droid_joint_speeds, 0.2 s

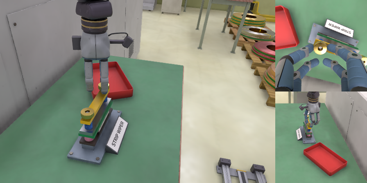R joints 32 27 104 1 48 -144, 761 -288 127, 1 0 -100, -37 93 0, 29, tips 19 -23 147, 18 22 147, -18 11 143, -18 -13 144. Torso joints 340. Base. Camera 578 184 433, 12 -83 -54, -98 -19 6

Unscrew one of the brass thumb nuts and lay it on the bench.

[0.06, 0.04, -0.08, 0.01, 0.03, 1.91, 0.68, 0.000, -0.038, -0.005, 0.000, 0.034, 0.000, 0.000, 0.061, 0.008, 0.000, -0.056, 0.010, 0.000, 0.000, 0.000, 0.00]
